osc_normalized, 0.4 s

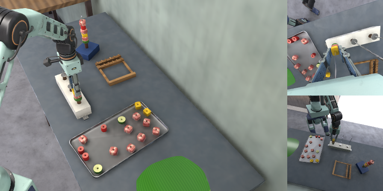R 549 7 141, -1 0 -100, 64 77 0, 30. Base. Camera -187 -550 1042, 65 22 -73, 33 -95 1

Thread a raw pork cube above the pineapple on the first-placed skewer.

[0.014, -0.011, 0.091, 0.000, 0.000, 0.000, 0.43, 0.000, 0.000, 0.000]
